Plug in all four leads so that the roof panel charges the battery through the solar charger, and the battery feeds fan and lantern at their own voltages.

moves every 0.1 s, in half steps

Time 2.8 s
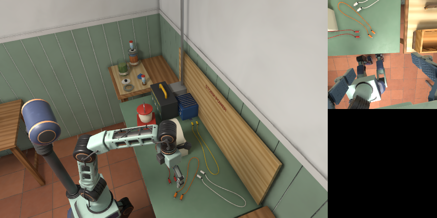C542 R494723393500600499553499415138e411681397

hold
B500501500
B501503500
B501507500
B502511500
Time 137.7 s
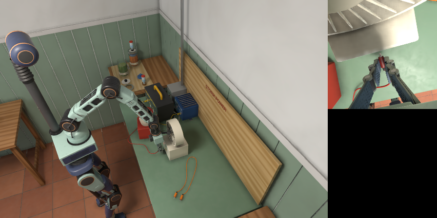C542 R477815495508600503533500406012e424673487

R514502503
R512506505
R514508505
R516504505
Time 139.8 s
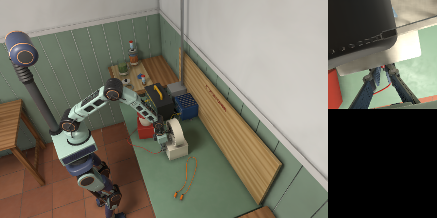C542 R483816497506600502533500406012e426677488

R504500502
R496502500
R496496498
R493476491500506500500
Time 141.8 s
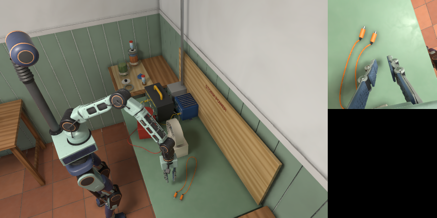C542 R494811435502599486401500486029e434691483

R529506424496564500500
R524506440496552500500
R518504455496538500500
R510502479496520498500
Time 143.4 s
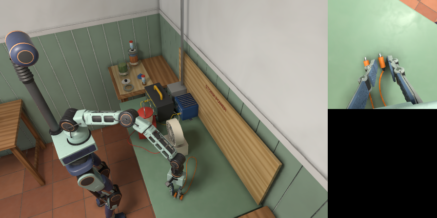C542 R501826420493598484409500541030e441716474

R500508500500500500490
R500508500500500500490
R500508500500500500490
R500506500500500500490
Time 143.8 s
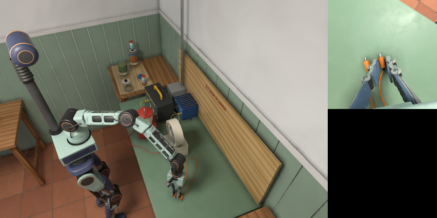C542 R501826420493599484409500541017e441716474

R500506500500500500490
R500506500500500500486
hold
hold
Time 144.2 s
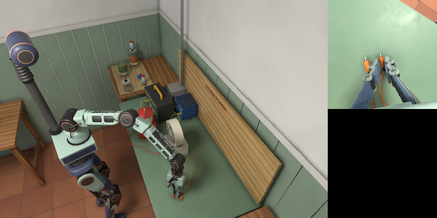C542 R501826420493599484409500541012e441716474

hold
hold
R496478504500498500500
R491452511500490500500
R477436532500474500500
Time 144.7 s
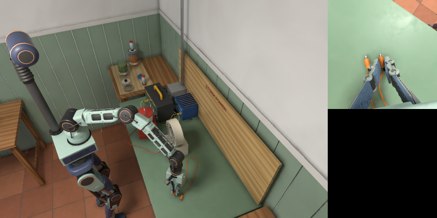C542 R499819422495599484407501536012e441711476

R457440552500458500500
R443450571500444502500
R434458580500438502500
R430464586500436502500
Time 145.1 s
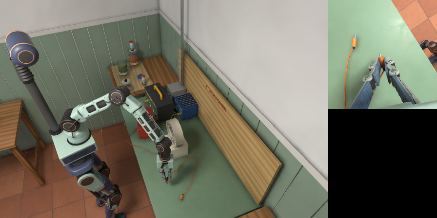C542 R486809438503598483400502494012e432686487

R430466586500436502500
R430466588500434504500
R432468588500434504500
R432472588502436502500
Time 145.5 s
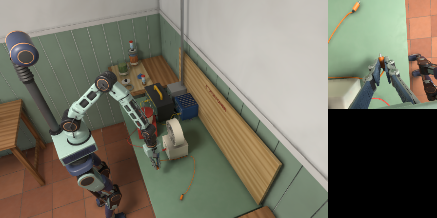C542 R471802457510598485416501446012e418667492

R432478588502438502500
R432484588500440502500
R433490592500442502500
R433498594502446502500
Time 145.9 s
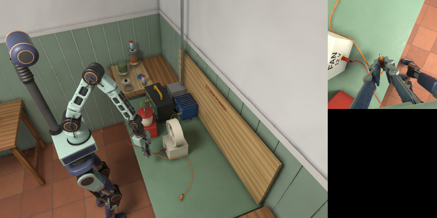C542 R456799477516598491448500415012e404655494

R433506594502454502500
R435514594500462502500
R437520597500468502500
R439526595502472502500
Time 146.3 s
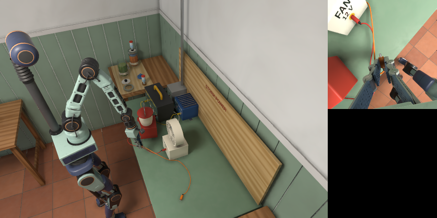C542 R442802498517598495474500403012e398652501

R439528593502478502500
R441528595502482502500
R443528597500482500500
R447524600500482500500
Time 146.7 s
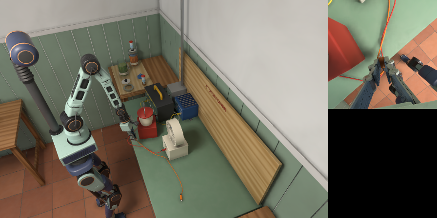C542 R429809518517598497489499401012e395655516

R450520602502484500500
R456514604502482502500
R462510609502480502500
R470508612502480500500
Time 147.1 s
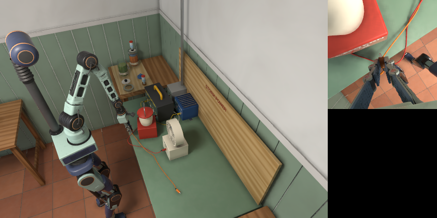C542 R420811541517599500502500400012e386658532

R480506613502480500500
R495504614500480500500
R511502616500480500500
R532504607502480500500
